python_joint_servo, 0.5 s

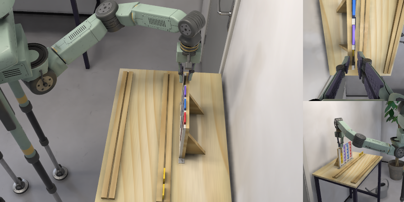R joints -23 109 78 76 74 106 55, 765 -170 242, 0 0 -100, -92 39 0, 20. Torso joints 618. Base. Camera 368 -939 1156, 20 59 -78, 95 -32 0
arm.servo_j([-0.402, 1.900, 1.354, 1.326, 1.293, 1.851, 0.967])
arm.gripper.move(0.020)
torso.move(0.618)
base.move(0.000, 0.000, 0.000)

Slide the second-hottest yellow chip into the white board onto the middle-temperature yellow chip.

arm.servo_j([-0.428, 1.928, 1.301, 1.503, 1.220, 1.848, 0.794])
